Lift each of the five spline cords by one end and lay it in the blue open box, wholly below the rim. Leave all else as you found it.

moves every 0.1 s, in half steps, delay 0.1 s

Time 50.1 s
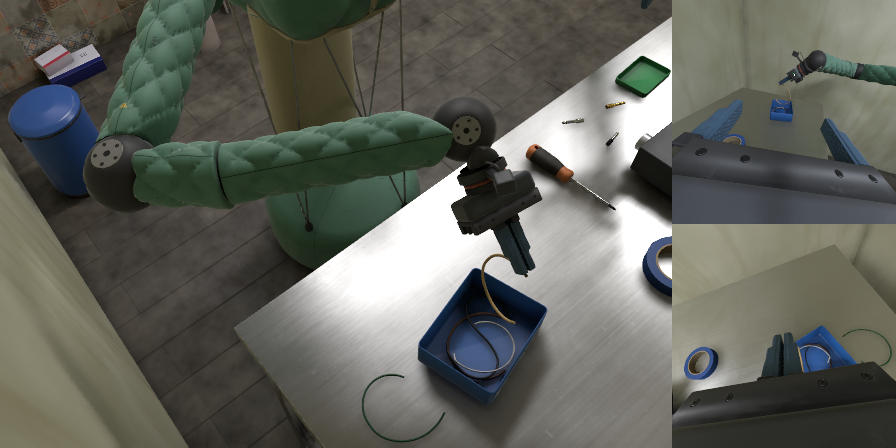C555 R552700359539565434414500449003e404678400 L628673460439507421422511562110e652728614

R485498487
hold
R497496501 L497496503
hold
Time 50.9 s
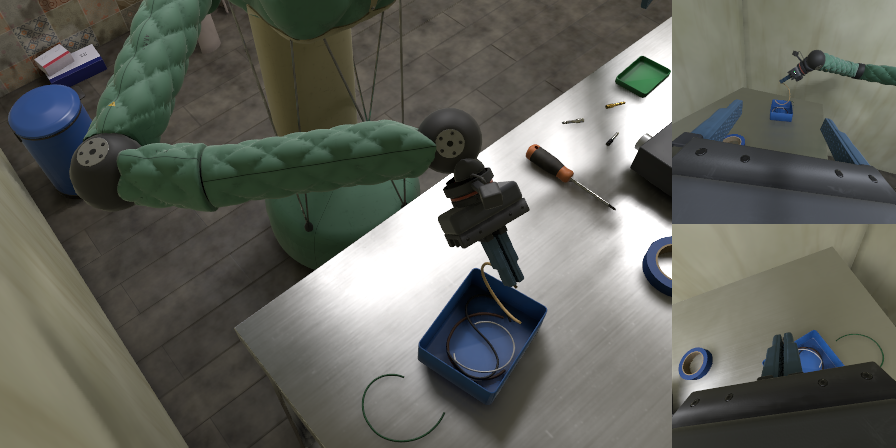C555 R550699356539565435414500448003e402678401 L628673460438507421422511562110e652728614

hold
hold
hold
hold
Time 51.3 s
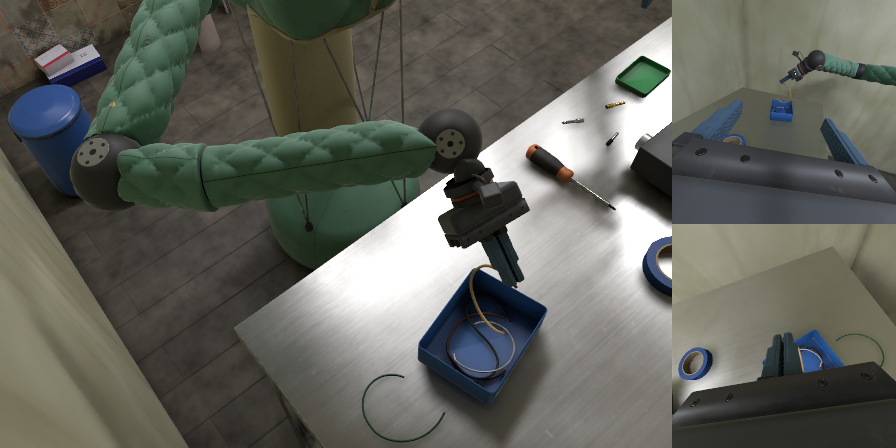C555 R550700356539565435414500448003e402678401 L628673460438507421422511562110e652728615

hold
R499524504e511512499
R497552508e510524501
R497578508e509536503
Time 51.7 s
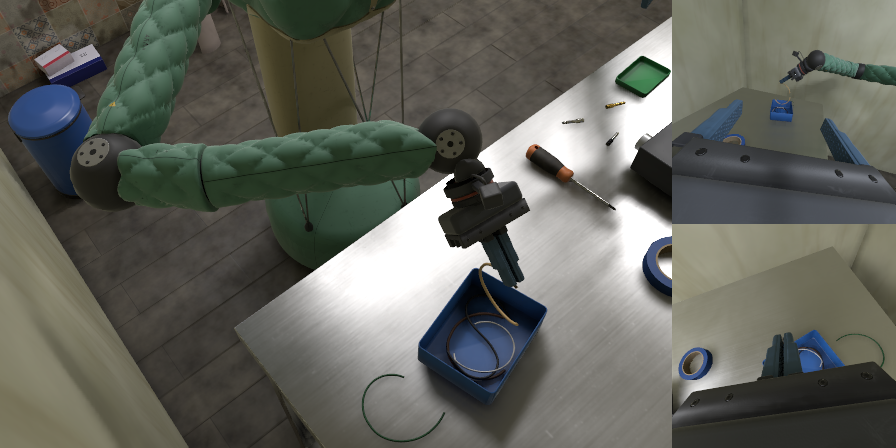C555 R550701357539565435414500448003e402679401 L628673461438507421422511562110e652728615

R494582504502500501500
R487584496506500502500
R476578484507500504500
R466570470511500506500
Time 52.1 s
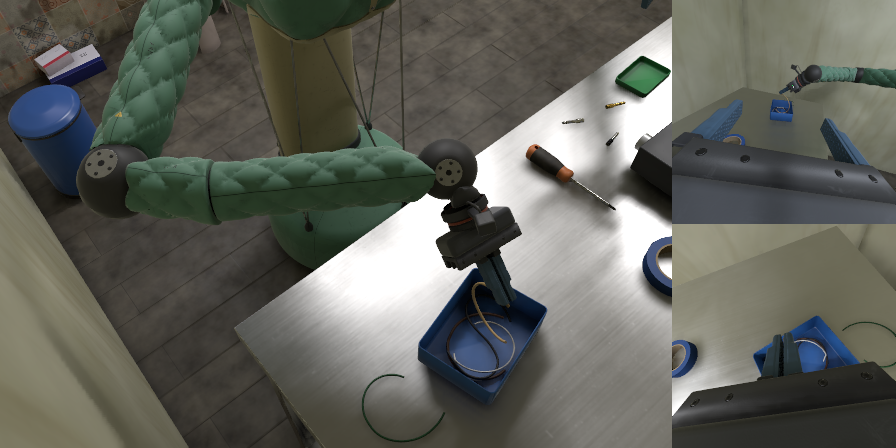C555 R549718357539566436414500449003e401686402 L628673460438507421422511562110e652728615

R461562464513500506500e492512504
R463556465512500508500e495508503
R470554471510500508500e499510502
R473554479509500505500
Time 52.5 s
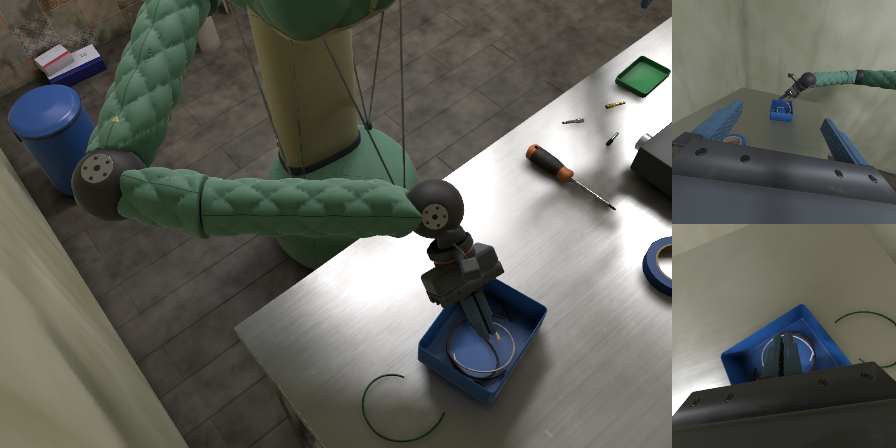C555 R542734349535574442414500448003e397689404 L628673460439507421422511562110e652728615

R478550482508500503500
R482548486506500502500
R485538489503500503511
R492520493
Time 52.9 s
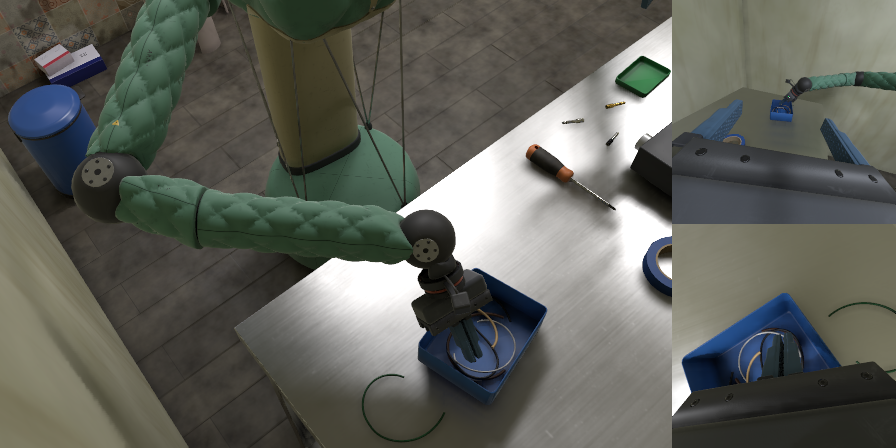C555 R538744346533577446414500449003e396692404 L628673460438507421422511562110e652728615

hold
R497498501
hold
hold
hold
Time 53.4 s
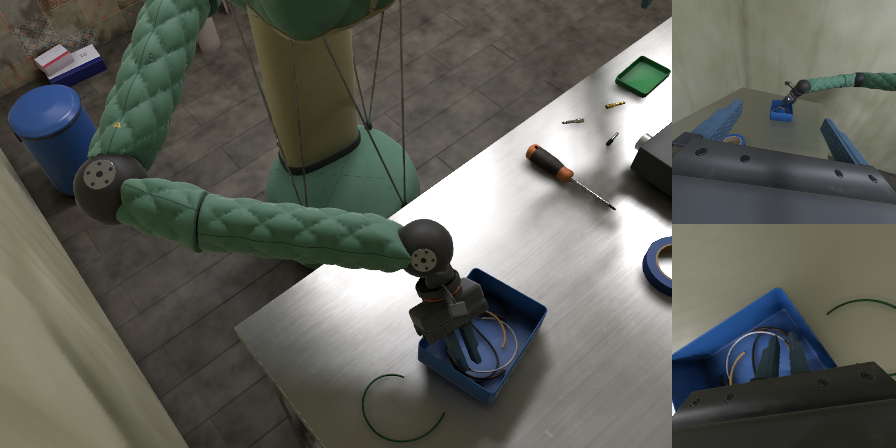C555 R537747345532578446414500448014e396693405 L628673460438507421422511562110e652728615

R497470501
R496440501
R492414499499496497500e496464494
R481408500499490497504
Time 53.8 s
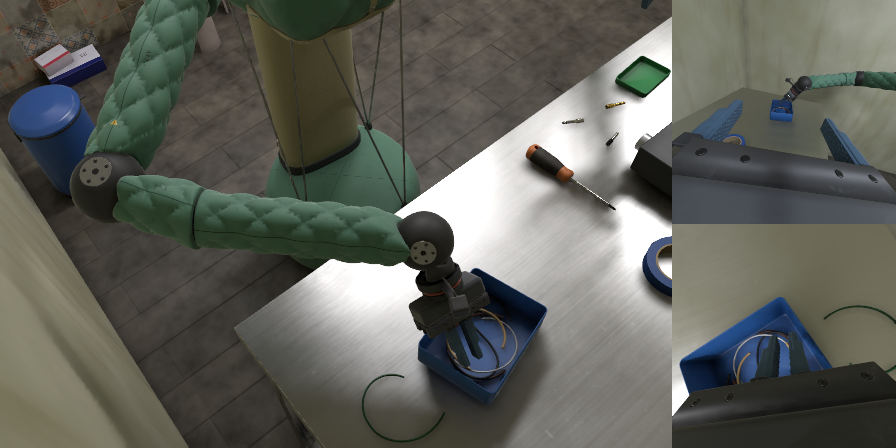C555 R537737345533577446415500448014e395689404 L628673460438507421422511562110e651728615

R460422500495480496500
R444450498491470495507
R434476495492466493500
R434492497492464491504 L496496499
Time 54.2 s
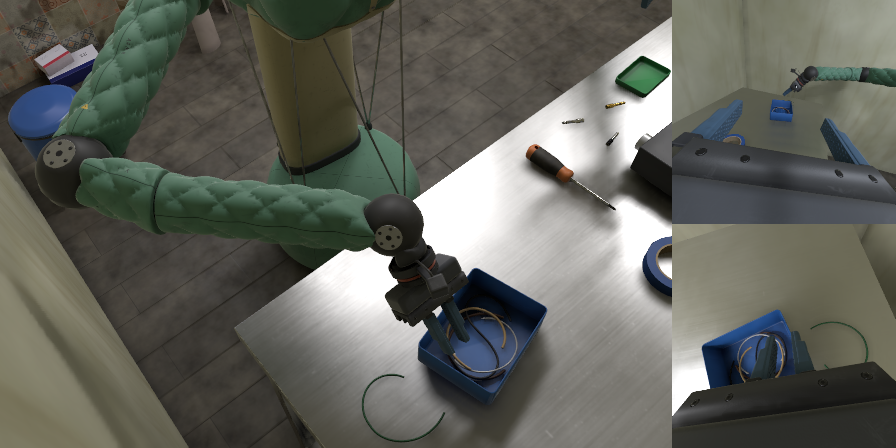C555 R529726345543574449424499435021e385684406 L628673461438507421422511562110e651728615

R434506497492464491500 L498498499
R435516498493464489500
R437530498495466490500e439498531
R444546498494470492503e451500526
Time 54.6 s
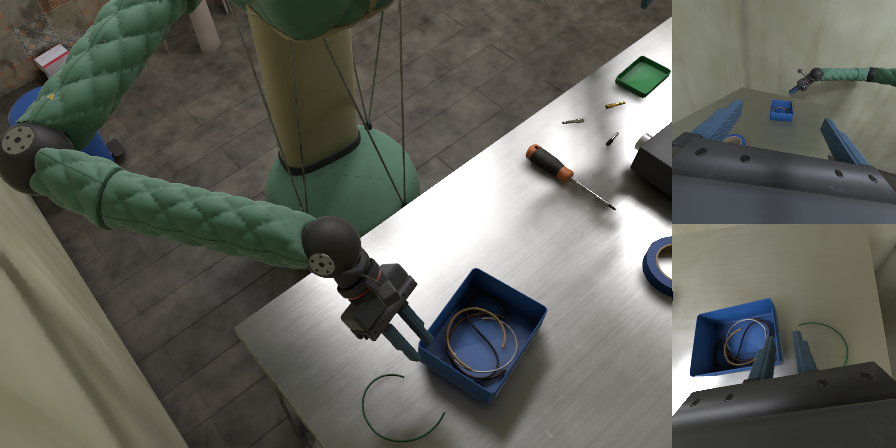C555 R514729344562568460445500416025e364682416 L628673460439507421422511562110e651728614

R460560500496478494500
R477570501499488496500
R491564501501494498500
R497550503
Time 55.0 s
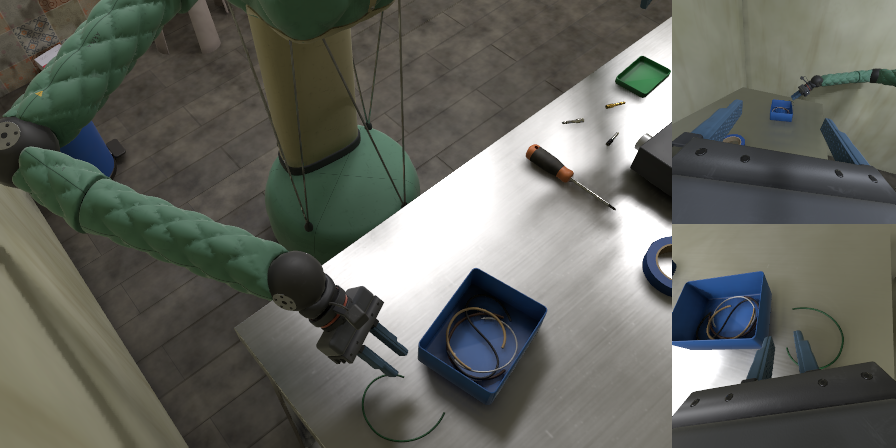C555 R508743343568565466455500411028e359685419 L627673460438507421422511562110e652729614

R499528502
hold
hold
hold
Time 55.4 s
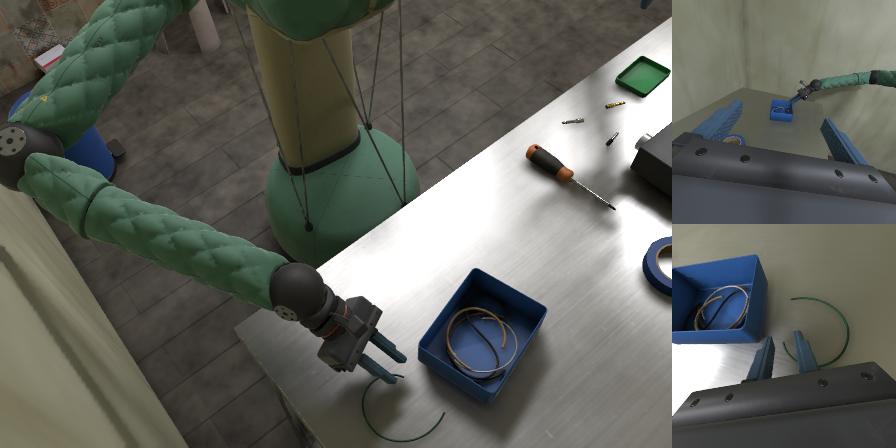C555 R508747343568565466455500411028e360687419 L627673460438507422422511562110e652729614

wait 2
R501496503
R503496503
hold
R501498503
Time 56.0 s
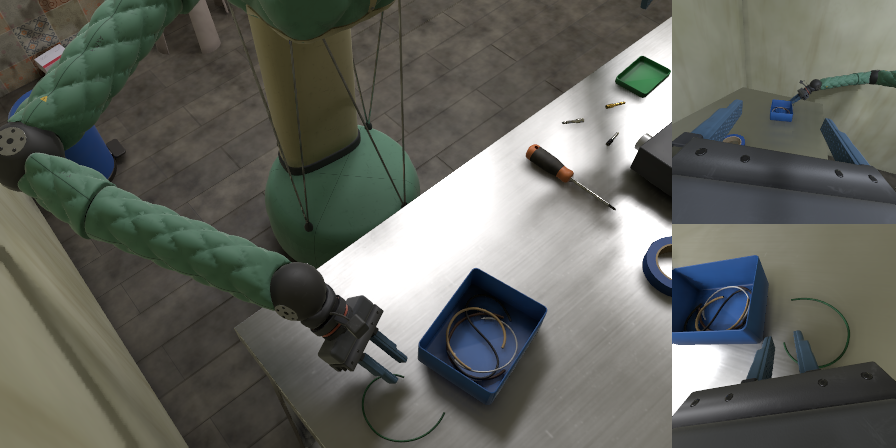C555 R509746343568565466455500411028e360687419 L627673460439507421422511562110e652729614

hold
hold
R502512501
R506528500
R504534501
